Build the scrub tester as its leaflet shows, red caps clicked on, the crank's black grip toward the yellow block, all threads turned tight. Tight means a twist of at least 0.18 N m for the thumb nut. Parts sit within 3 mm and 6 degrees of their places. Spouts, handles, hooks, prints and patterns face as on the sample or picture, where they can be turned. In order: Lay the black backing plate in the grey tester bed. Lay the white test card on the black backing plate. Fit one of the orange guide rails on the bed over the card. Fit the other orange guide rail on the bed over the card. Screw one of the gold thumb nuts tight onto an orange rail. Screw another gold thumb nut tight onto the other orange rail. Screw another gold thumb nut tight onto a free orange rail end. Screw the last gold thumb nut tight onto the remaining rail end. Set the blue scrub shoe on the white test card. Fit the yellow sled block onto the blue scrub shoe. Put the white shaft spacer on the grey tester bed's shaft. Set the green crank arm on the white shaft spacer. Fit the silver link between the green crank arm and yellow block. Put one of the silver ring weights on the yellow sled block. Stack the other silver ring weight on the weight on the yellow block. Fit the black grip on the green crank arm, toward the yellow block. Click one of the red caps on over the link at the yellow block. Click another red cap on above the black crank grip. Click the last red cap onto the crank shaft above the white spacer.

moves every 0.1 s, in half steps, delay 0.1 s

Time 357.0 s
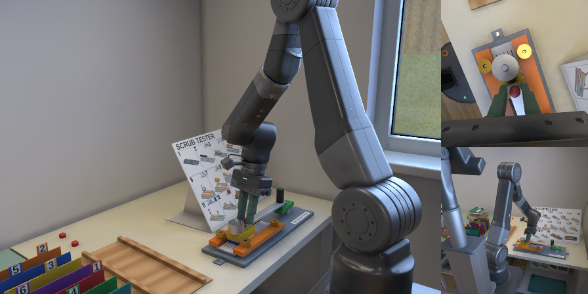C514 R516609490484598487439500579024e543473450

R493454499
R467444499501502499500
R436450498503502497507
R414468498504502496500
R401490500503502494500
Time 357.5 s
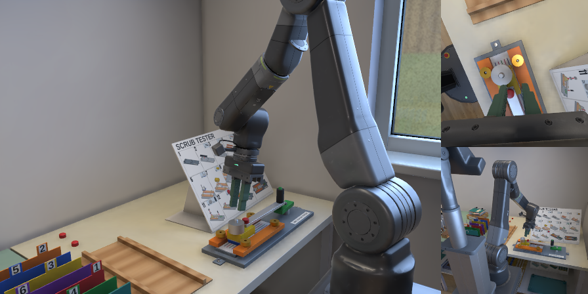C514 R509598490485598488439500580024e545470443

R395504500501502496500
R393512500503502497500
R395516500503502497500
R398520500503504497500
R398520500503504497500
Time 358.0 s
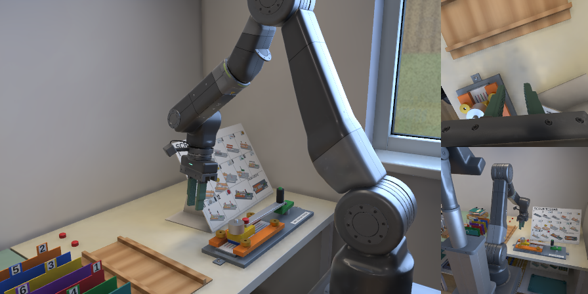C514 R481599490490599491441501581031e529476444

R397520498503502497500
R398522500503502497500
R398522500504502499500
R398520500504502499500
R398520500503502497500
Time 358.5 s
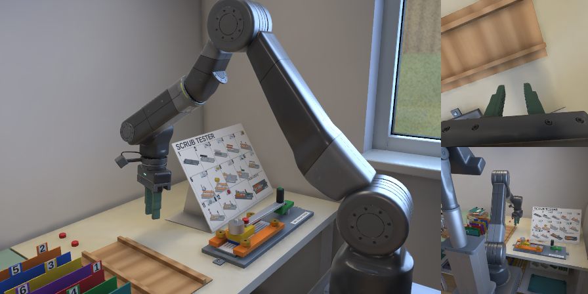C514 R452605490493600494443501582031e510488446

R398520500503502497500
R398520500503502497500
R398522500503502497500
R400524501506502497500
R404524500506502497500
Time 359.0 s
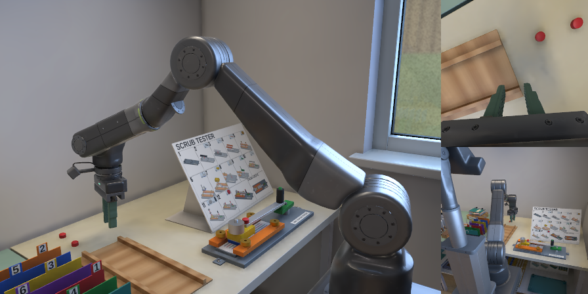C514 R423611490497600497445501584031e491506447

R412524500503502497500
R431524501501502499500
R451522501
R476512501501502501500
R494504500
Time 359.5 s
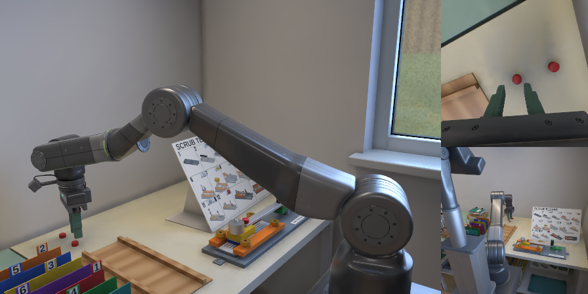C514 R402618490500600500447501585031e478529447

hold
hold
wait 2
R503496500
hold
hold
